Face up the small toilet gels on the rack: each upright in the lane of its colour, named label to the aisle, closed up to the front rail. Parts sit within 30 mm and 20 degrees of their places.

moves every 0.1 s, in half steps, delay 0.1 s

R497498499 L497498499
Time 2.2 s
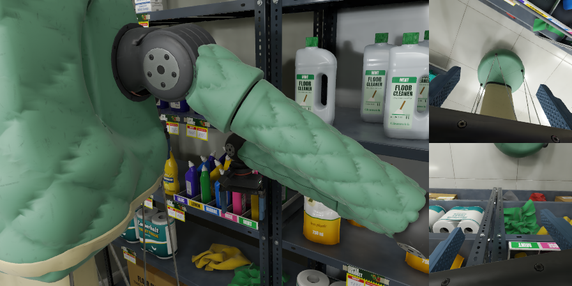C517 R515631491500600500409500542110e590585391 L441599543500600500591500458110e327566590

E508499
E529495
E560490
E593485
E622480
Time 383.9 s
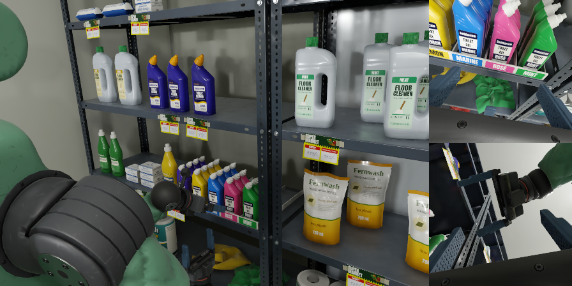C517 R478657507500400500437500422110e507684387 L489636521554550567578500437110e357680471

hold
hold
hold
hold
hold
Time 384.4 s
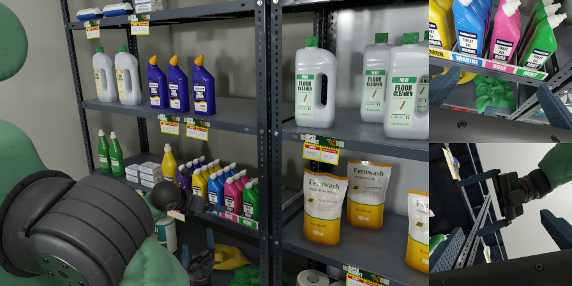C517 R478658507500400500437500422110e507684387 L489636521554550567578500437110e357680471

done
